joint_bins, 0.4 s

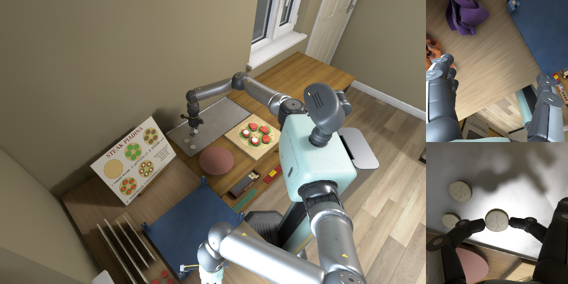R joints 85 60 -106 69 -70 3 -150, 541 -523 50, 0 -2 -100, -33 -94 2, 33, tips 0 -26 129, 23 95 135, 0 25 130, -23 95 135. L joints -24 130 25 118 -67 29 -129, 451 368 295, 0 0 -100, 0 -100 0, 126, tips 0 76 145, 23 -74 147, 0 -74 147, -23 -74 147. Torso joints 805. Base. Camera 457 542 1216, -2 -64 -77, -100 3 1

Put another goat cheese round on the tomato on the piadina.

135 180 137 196 113 108 162 64 128 128 128 128 128 128 128 128 128 128 128 128 128 128 128 127 128 128 128 255 128 128 128 128 128 128 128 128 128 128 128 128 128 128 128 128
